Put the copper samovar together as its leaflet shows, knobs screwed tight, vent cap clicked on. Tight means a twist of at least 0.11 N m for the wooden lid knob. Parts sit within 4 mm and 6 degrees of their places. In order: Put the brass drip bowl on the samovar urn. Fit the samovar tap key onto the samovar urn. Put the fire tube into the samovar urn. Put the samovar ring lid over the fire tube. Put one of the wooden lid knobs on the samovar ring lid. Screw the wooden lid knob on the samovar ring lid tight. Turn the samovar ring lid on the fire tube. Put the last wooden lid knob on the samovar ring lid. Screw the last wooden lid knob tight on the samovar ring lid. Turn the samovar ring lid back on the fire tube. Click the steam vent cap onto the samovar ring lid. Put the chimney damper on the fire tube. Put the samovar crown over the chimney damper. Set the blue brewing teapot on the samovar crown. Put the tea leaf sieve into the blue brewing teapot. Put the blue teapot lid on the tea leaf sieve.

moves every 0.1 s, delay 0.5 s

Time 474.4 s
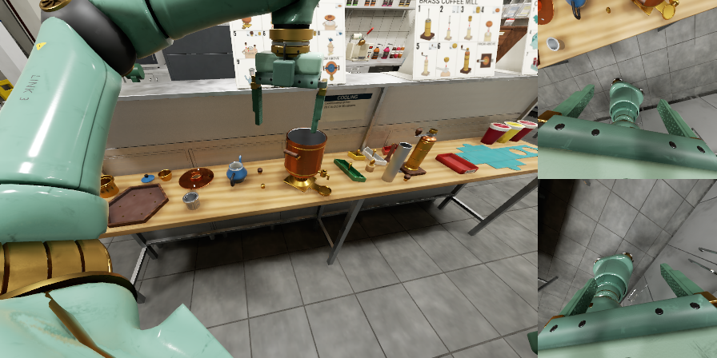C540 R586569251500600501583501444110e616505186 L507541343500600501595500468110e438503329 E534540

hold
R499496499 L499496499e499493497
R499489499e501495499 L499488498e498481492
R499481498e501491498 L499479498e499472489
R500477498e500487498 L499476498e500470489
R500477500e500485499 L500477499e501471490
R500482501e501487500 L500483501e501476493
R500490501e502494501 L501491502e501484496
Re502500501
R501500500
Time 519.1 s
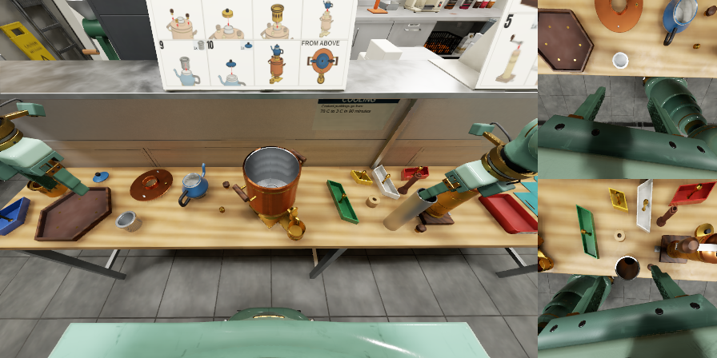C552 R606596318493597523596500528080e637539238 L386582308500600500598500481074e361536240 E500552

R499514502
R500512501
R500507500
R500502500
hold
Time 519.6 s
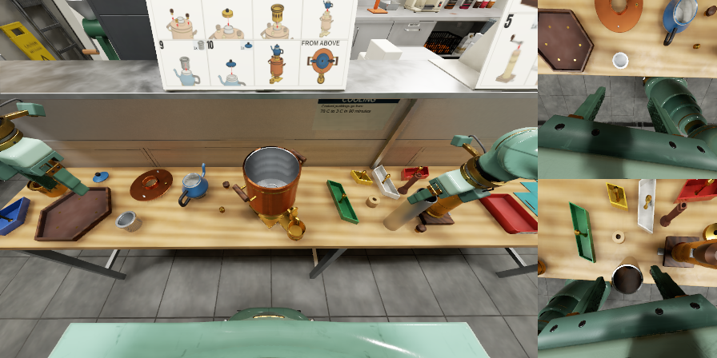C552 R605607320493597523596500528080e637539242 L386582308500600500598500481074e361536240 E500552

hold
R500500500500500500460
R500500500500500500460
R500499499500500500460
R500499499500500500490
R500499500500500500490
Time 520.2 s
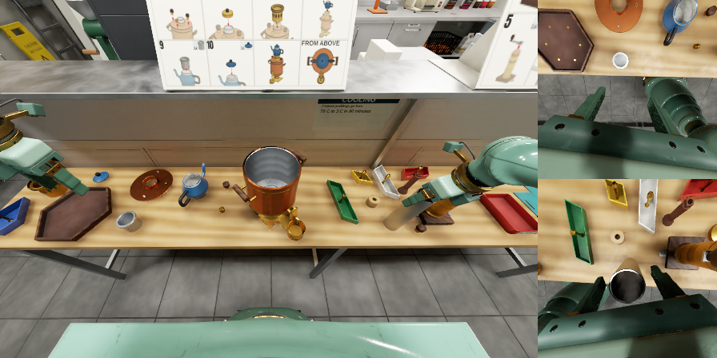C552 R605611321493597523596500528080e636539244 L386582308500600500598500481074e361536240 E500552

R500499500500500500490
hold
hold
hold
hold
hold
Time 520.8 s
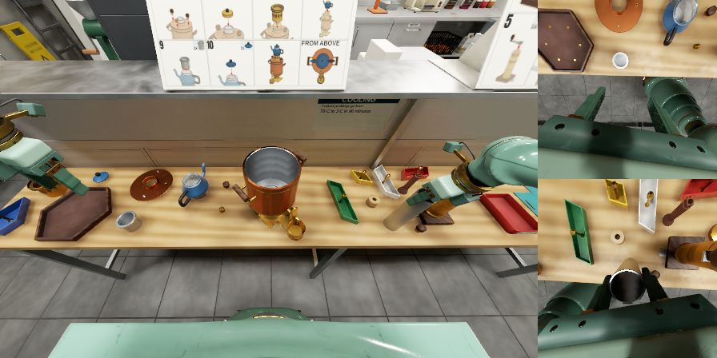C552 R605611321493597523596500528049e636539244 L386582308500600500598500481074e361536240 E500552

hold
hold
R500498500
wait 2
R500499499
R500497499
R500490499
R498482500
R488475501500499500500
R478469502500497500500
R468465504501495500500
R460464504501494500500
R458464504500493500500
R458464504500493501500e492480526 Le500500501
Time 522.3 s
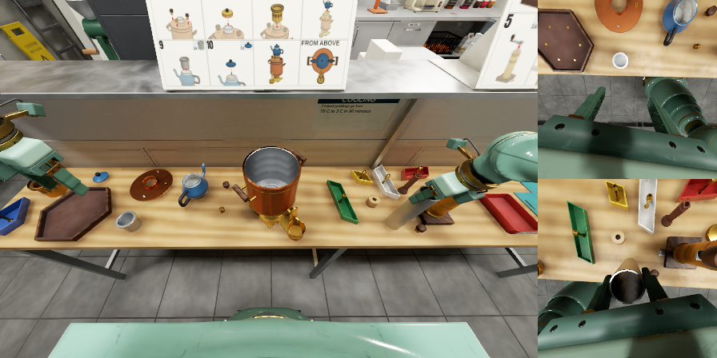C552 R605607321493597523596500528049e636538243 L386582308500600500598500481074e361536240 E500552

R457464504500494501500
R457464504501494500500
R458465504501493500500
R458466505500493500500
R457467505500494500500
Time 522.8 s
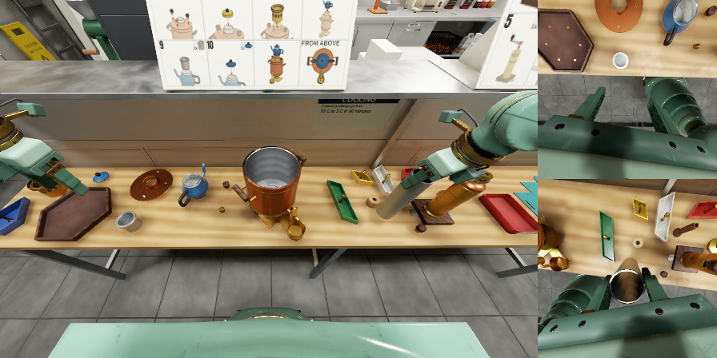C552 R588590322491597522593500536049e635534251 L386582308500600500598500481074e361536240 E500552

R455467506501494500500e474469527
R456468506501493501500
R456468505501493501500
R456468505501494500500
R456469506501494500500
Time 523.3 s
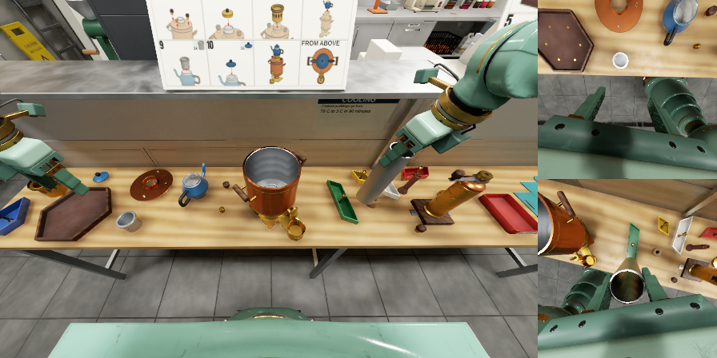C552 R565571324489597521588500547049e627521266 L386583308500600500598500481074e361536240 E500552

R455472506500493500500
R453475507500493500500
R451482508501494501500
R449490509501494501500
R449496511501494500500
